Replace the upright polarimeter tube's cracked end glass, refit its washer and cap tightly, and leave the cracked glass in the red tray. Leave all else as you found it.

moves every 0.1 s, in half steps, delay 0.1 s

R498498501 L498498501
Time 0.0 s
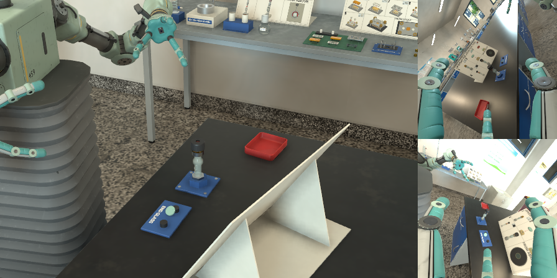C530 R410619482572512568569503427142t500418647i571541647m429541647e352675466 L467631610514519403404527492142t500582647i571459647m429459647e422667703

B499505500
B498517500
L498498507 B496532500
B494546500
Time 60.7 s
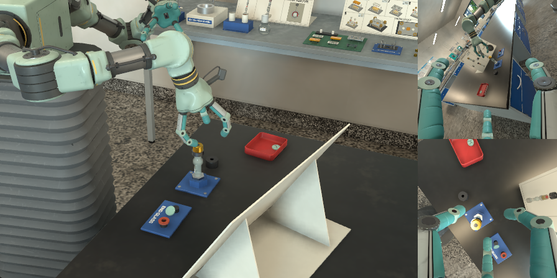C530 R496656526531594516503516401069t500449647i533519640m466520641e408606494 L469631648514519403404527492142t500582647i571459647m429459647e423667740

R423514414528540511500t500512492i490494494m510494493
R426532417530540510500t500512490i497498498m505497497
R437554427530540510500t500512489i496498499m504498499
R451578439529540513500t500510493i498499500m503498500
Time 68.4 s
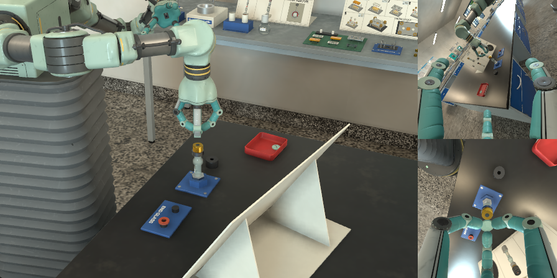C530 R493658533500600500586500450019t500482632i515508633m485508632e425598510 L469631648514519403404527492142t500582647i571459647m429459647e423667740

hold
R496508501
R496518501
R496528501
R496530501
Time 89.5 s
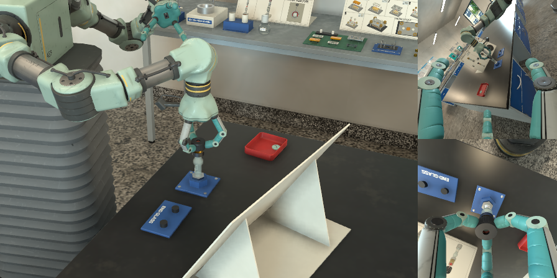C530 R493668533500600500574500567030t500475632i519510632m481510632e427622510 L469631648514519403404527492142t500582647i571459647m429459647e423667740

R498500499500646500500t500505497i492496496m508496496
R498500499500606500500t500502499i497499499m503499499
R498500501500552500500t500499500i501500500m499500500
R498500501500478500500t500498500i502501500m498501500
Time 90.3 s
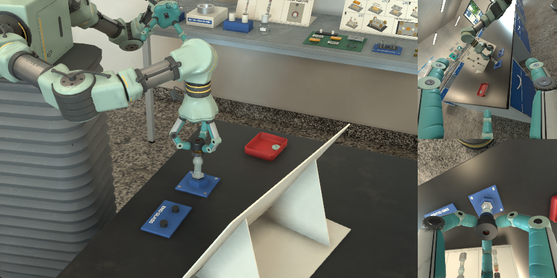C530 R493669533500600500591500542038t500471632i522512632m477512632e427620509 L469631648514519403404527492142t500582647i571459647m429459647e423667740

R498496499500352500500t500500501
R498496501500352500500
R496496501500352500500m499501500
R496496501500352500500
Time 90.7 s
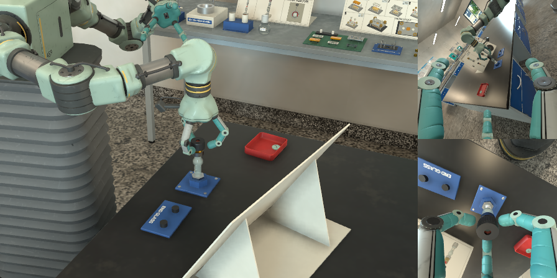C530 R493669533500600499532500595044t500470633i526515632m474514632e427616509 L469631648514519403404527492142t500582647i571459647m429459647e423667740

R496496501500352500500
R498496499500352500500
R498496501500352500500
R498496499500352500500
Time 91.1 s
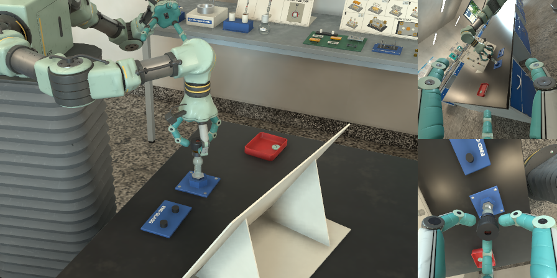C530 R493669533500600500453500588044t500470633i526515632m474515632e426612508 L469631648514519403404527492142t500582647i571459647m429459647e423667740

R498496501500350500500
R496496501500350500500
R496496501500350500500e504486505
R496498501500352500500
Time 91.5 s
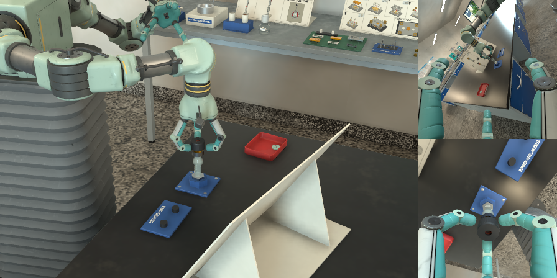C530 R493668533500600500403500526044t500470633i526515632m474515632e426608508 L469631648514519403404527492142t500582647i571459647m429459647e423667740

R498498499500352500500
R498496501500352500500
R498496499500352500500
R496496501500352500500
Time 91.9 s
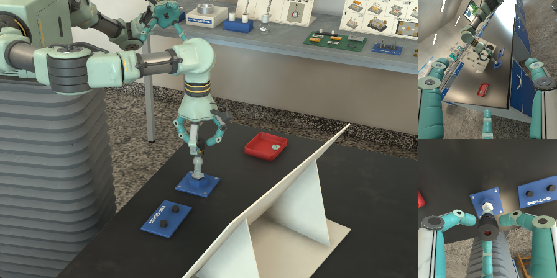C530 R493668533500600500415500448044t500470633i526515632m474515632e426606509 L469631648514519403404527492142t500582647i571459647m429459647e424667740

R496496501500352500500
R496498501500352500500
R498498501500352500500
R498498499500350500500
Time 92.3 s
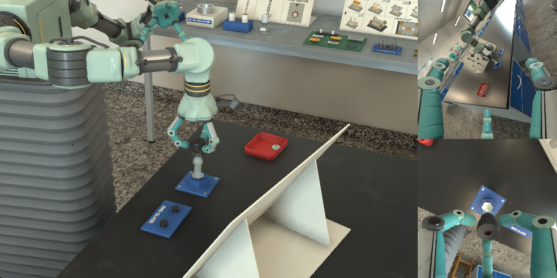C530 R493668533500600500480500402044t500470633i526515632m474515632e426603509 L469631648514519403404527492142t500582647i571459647m429459647e424667740

R498498499500358500500t500505500i497498500m503498500
R498496499500396500500t500506500i496498500m504498500
R498496501500440500500
Rt500504500i496498500m504498500
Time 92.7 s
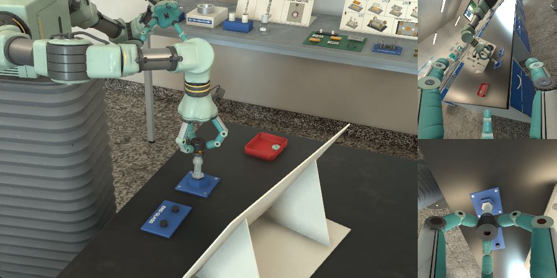C530 R493668533500600500548500412037t500475633i523513632m476514632e426601510 L469631648514519403404527492142t500582647i571459647m429459647e424667740

R496498501500492500500t500503500i496498500m504498500
Rm504498500
Rt500498500i499500500m501500500
R498498499t500502498i496498498m504498498
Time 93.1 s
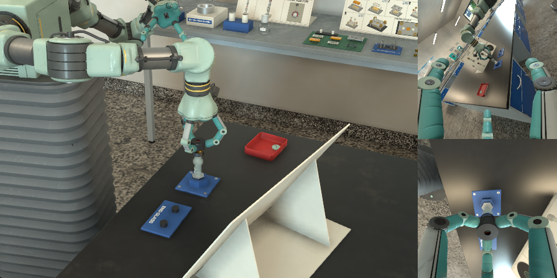C530 R493668533500600500554500416032t500476633i521512633m478512633e426601510 L469631648514519403404527492142t500582647i571459647m429459647e424667740

Rt500505496i492495495m508495495
R498498499500524500500t500508495i489494493m511494493
R498498501500568500500t500505497i492495495m509495495
R496496501500610500500t500504498i494497497m507497497
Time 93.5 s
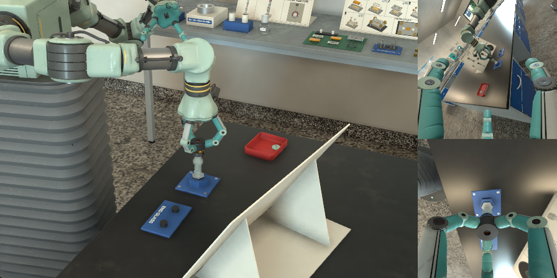C530 R493668533500600500544500410030t500477632i519511631m480512632e426601510 L469631648514519403404527492142t500582647i571459647m429459647e424667740

R496496501500636500500
R498496499500644500500i493497497
R498496499500648500500t500505497i492496495m508495495e502522499
R498498499499650498500t500506497i490496495m509494495
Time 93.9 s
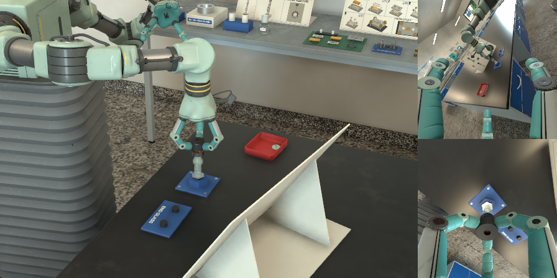C530 R493668533500600500470500404030t500477632i520511632m480512632e426603509 L469631648514519403404527492142t500582647i571459647m429459647e424667740

R496498501499650498500i490496494m510494494
R496496501499650498500
R498496501500648500500
R498496501500648500500
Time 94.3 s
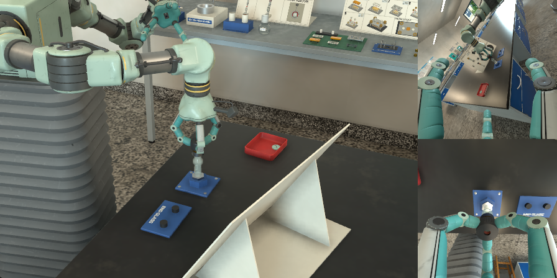C530 R493668533500600500410500457030t500477632i519511631m480511632e426607509 L469631648514519403404527492142t500582647i571459647m429459647e423667740

R498496501500650500500
R498496501500650500500
R496496501500650500500
R498498501500650500500
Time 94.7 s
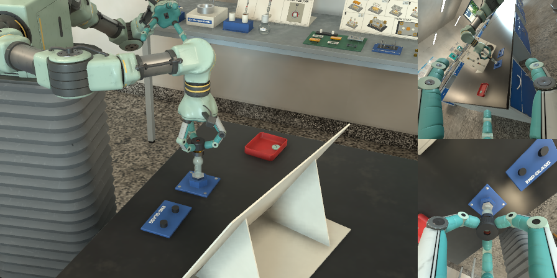C530 R493668533500600500407500536030t500477632i519511631m480511632e426609508 L469631648514519403404527492142t500582647i571459647m429459647e423667740

R496498501500650500500
R498496501500648500500
R498496501500648500500e506530505
R498496501500648500500
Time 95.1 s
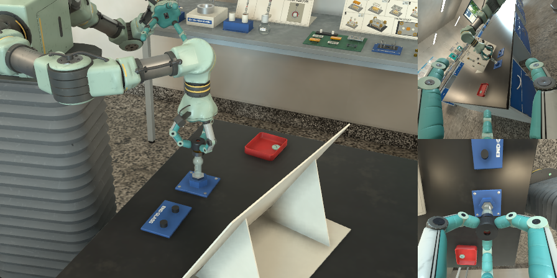C530 R493668533500600500463500593030t500477632i519511631m480511632e426613508 L469631648514519403404527492142t500582647i571459647m429459647e423667740

R498498501500650500500
R498498501500650500500
R498498501500650500500
R496496499500650500500
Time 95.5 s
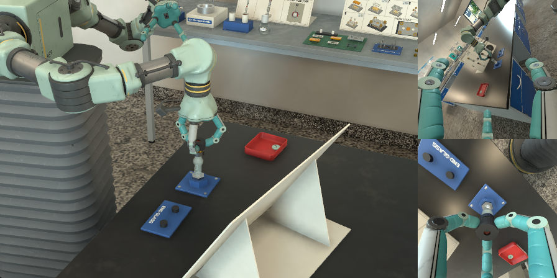C530 R493669533500600500543500590030t500477632i519511631m480511632e427617509 L469631648514519403404527492142t500582647i571459647m429459647e424668740

R496496499500650500500
R498496499500648500500
R498498501500648500500
R498498501500624500500t500503499i495498498m505497498
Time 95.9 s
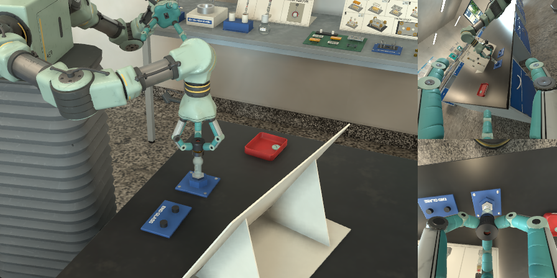C530 R493669533500600500595500531030t500477632i519511631m480511632e427621509 L469631648514519403404527492142t500582647i571459647m429459647e424668740

R498498501500580500500t500501500i499500500m501500500
R498496499500514500500t500498500i501501500m499501500
R498498499500444500500t500497500i502501500m498501500
R498498499500394500500t500496499i503502499m497502499
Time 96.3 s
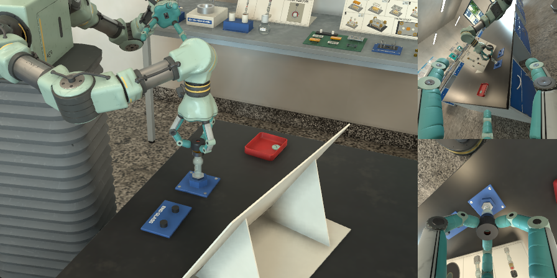C530 R493668533500600500600500507034t500475632i521512632m478512632e427622509 L469631648514519403404527492142t500582647i571459647m429459647e424668740

R498498501500366500500t500495500i505503500m496502500
R498496501499356498500
R496496501500352500500i503502501
R496496501500350500500
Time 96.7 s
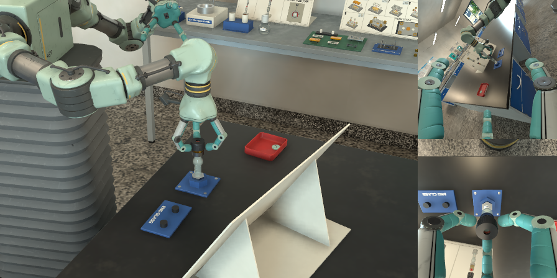C530 R493668533500600500568500574043t500470632i525514632m475514632e427618509 L469631648514519403404527492142t500582647i571459647m429459647e424668740

R496498499500350500500m499501500
R498498499500352500500
R498498499500352500500
R498498501500352500500
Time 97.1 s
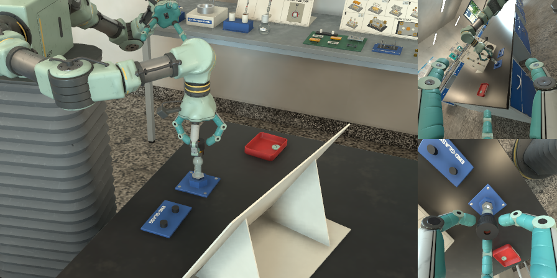C530 R493669533500600500492500600044t500470632i526515632m474515632e426614508 L469631648514519403404527492142t500582647i571459647m429459647e424668740

R498496501500352500500
R498496501500352500500e501484504
R498496501500352500500
R496498501502352499500
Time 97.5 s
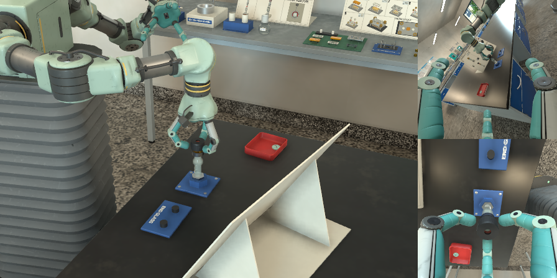C530 R493668533500600500422500563044t500470632i526515632m474515632e426610508 L469631648514519403404527492142t500582647i571459647m429459647e424667740

R496498499500352500500
R498496499500352500500
R498496499500350500500
R498498501500350500500
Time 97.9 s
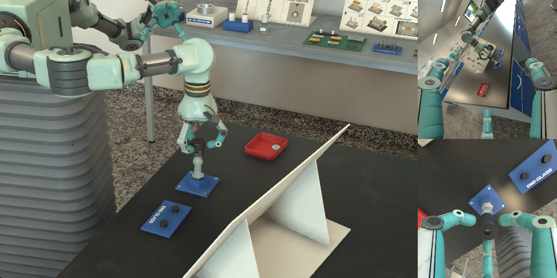C530 R493668533500600500401500486044t500470632i526515632m474515632e426607509 L469631648514519403404527492142t500582647i571459647m429459647e424667740

R498498501502350499500
R496498501500352500500
R498496501500352500500
R498498499500352500500
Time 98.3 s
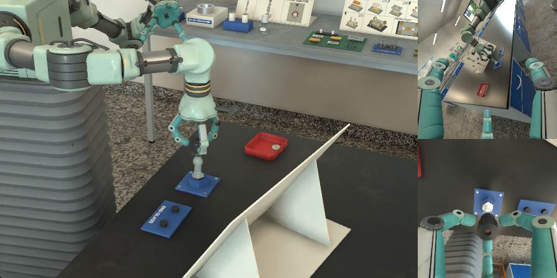C530 R493669533500600500443500418044t500470632i526515632m474515632e426604509 L469631648514519403404527492142t500582647i571459647m429459647e424667740

R498498501500352500500
R498496499502352499500
R496498501500352500500
R498496499500376500500t500506500i496498500m504498500
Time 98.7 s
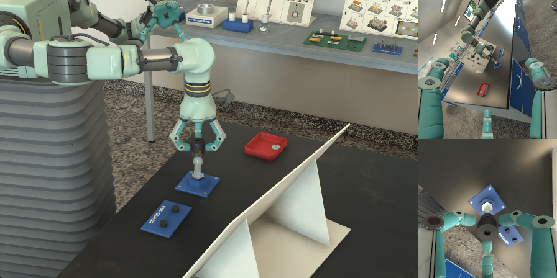C530 R493669533500600500520500402044t500470632i526515632m474515632e426602510 L469631648514519403404527492142t500582647i571459647m429459647e424667740

R498498501500418500500
R498498501500458500500i496498500
Rt500503500i496498500m504498500
Rt500503500i496498500m504498500
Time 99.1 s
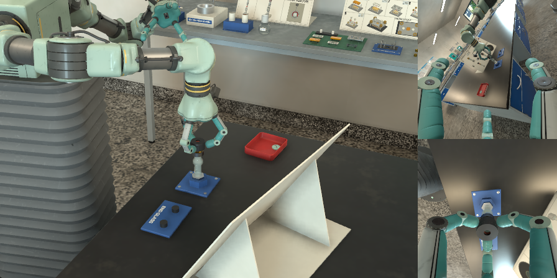C530 R493669533500600500554500416034t500476632i522513632m478513632e426601510 L469631648514519403404527492142t500582647i571459647m429459647e424667740

Ri496497500m504498500
Rt500498500i499499500m501499500
Rt500501498i496497497m505497497
R498498499500508500500t500505496i492495494m509495494
R498498499500546500500t500505497i493496495m508496495
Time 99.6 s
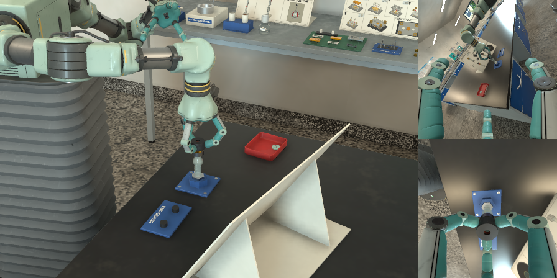C530 R493669533500600500554500416032t500476632i520511632m479512632e426601510 L469631648514519403404527492142t500582647i571459647m429459647e424667740

R498496499500590500500
R496496501500626500500i493497497m506497497
R496496501500642500500
R498496501499648498500t500505498i492497496m507495496e504524499
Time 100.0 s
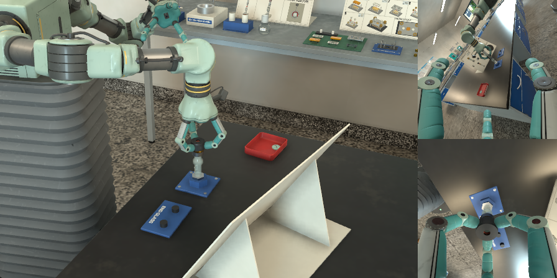C530 R493669533500600500510500401030t500476631i520510632m480512632e426602510 L469631648514519403404527492142t500582647i571459647m429459647e424667740

R498496501499648498500i491496495m508495495
R498496499499648498500t500507497i490495494m509494495
R496496499500650500500
R496496499500650500500t500506497
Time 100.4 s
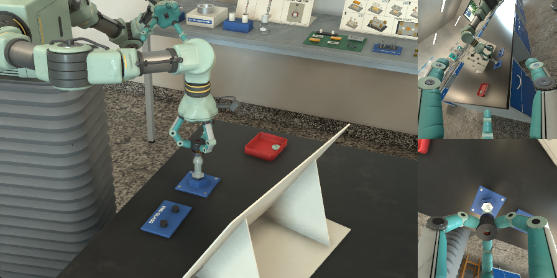C530 R493669533500600500435500424030t500477632i519511632m480512632e426606509 L469631648514519403404527492142t500582647i571459647m429459647e423667740

R496496501500650500500
R498496501500650500500
R498496501500650500500
R498496501500650500500
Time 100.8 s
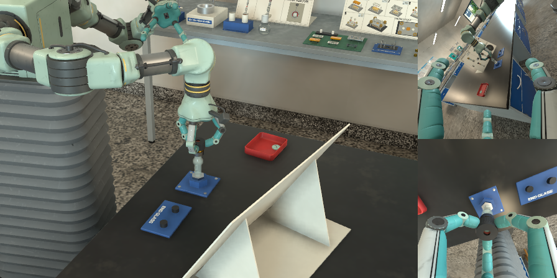C530 R493669533500600500400500496030t500477632i519511632m480511632e426608508 L469631648514519403404527492142t500582647i571459647m429459647e423667740

R498496501500648500500
R498496501500648500500
R498496501500648500500
R498498501500650500500
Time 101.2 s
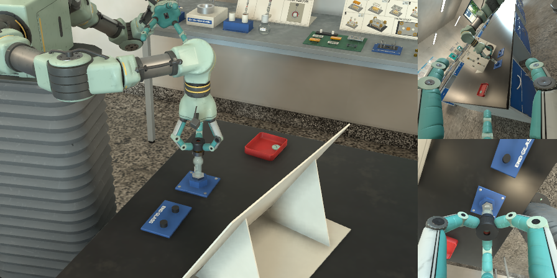C530 R493669533500600500429500570030t500477632i519511632m480511632e426611508 L469631648514519403404527492142t500582647i571459647m429459647e423667740

R496498501500650500500
R496498501500650500500
R496498501500650500500
R498496501500650500500e507532508 Le503500497
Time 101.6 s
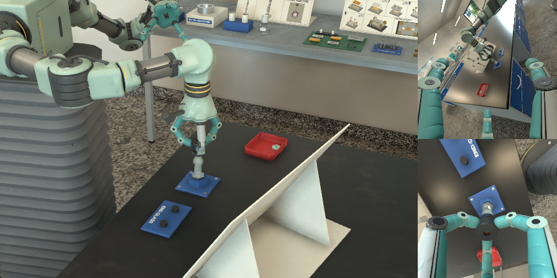C530 R493669533500600500503500600030t500477632i519511632m480511632e426615508 L469631648514519403404527492142t500582647i571459647m429459647e423667740

R498496501500648500500
R498496501500648500500
R498496499500648500500
R498496499500650500500
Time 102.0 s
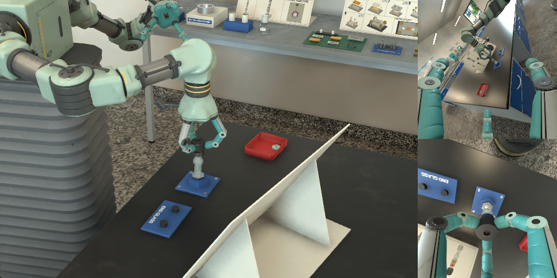C530 R493669533500600500575500566030t500477632i519511632m480511632e427620509 L469631648514519403404527492142t500582647i571459647m429459647e423667740

R498496499500642500500t500505498i493497496m507495496
R498496501500604500500t500502499i497499499m503498499
R498496501500550500500t500499500i501500500m499500500
R496498501500476500500t500498500i502501500m498501500
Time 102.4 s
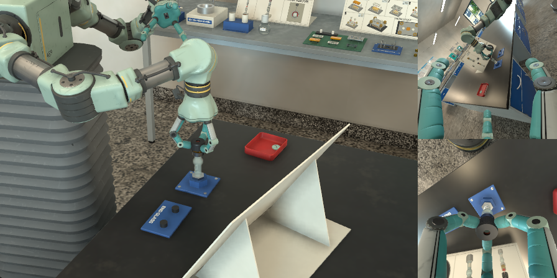C530 R493669533500600500600500501031t500476632i520511632m479512632e427623510 L469631648514519403404527492142t500582647i571459647m429459647e423667740

R496498501500416500500t500497500i503502500m497502500
R496498501499376498500t500496500i503502499m497502499
R498498501500358500500t500495500i504503500m497502500
R498496499500354500500t500497500
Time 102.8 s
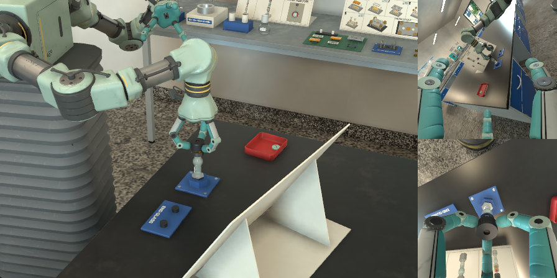C530 R493669533500600500591500542038t500472632i523513632m476513632e427620509 L469631648514519403404527492142t500582647i571459647m429459647e423667740

R498498499500352500500m498501501
R498496499500352500500t500500501
R496498501500352500500i501501501
R496498501500352500500
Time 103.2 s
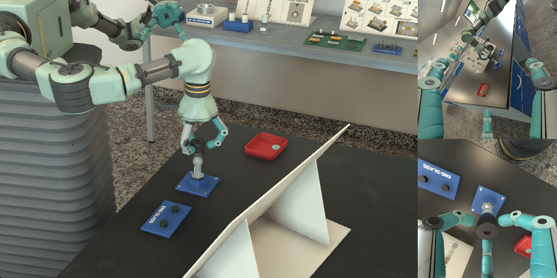C530 R493669533500600500532500595043t500470632i525515632m474514633e426615508 L469631648514519403404527492142t500582647i571459647m429459647e423667740

R498498501500352500500
R498498499500352500500
R498496499500352500500
R496496501500352500500
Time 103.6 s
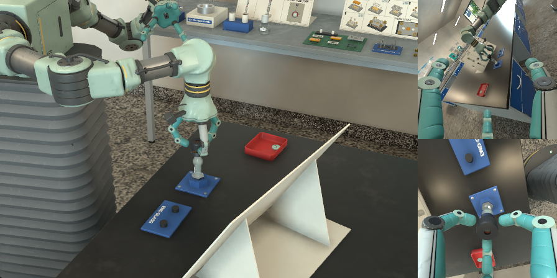C530 R493669533500600500453500588044t500470633i526515633m474515633e426611508 L469631648514519403404527492142t500582647i571459647m429459647e423667740

R498496501500350500500
R498498501500350500500
R498498501500352500500
R498498499500352500500
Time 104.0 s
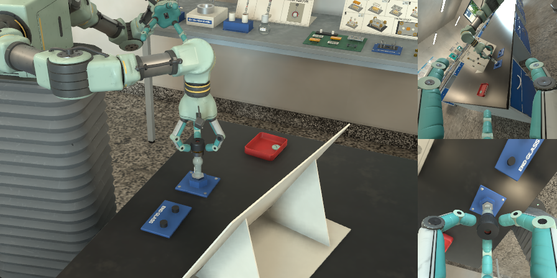C530 R493669533500600500403500526044t500470633i526515633m474515633e426608509 L469631648514519403404527492142t500582647i571459647m429459647e423667740

R498496499500352500500
R498496499500352500500
R496498501500352500500e504492505
R496496501502352499500
